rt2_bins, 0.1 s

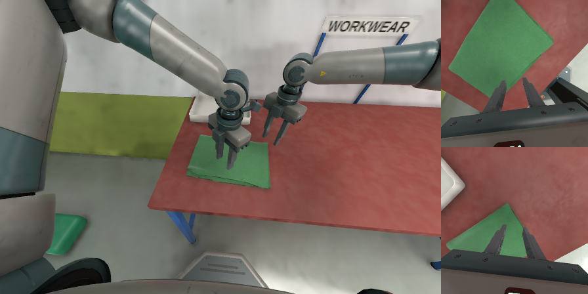R 581 -161 110, 0 4 -100, -73 -69 -3, 46. L 452 18 110, 2 4 -100, -72 -69 -4, 46. Base. Head 5 47. Camera 135 6 521, 68 6 -73, 8 -100 0

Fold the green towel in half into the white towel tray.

0 134 128 128 129 127 140 163 128 117 128 129 128 141 163 128 128 128 128 128
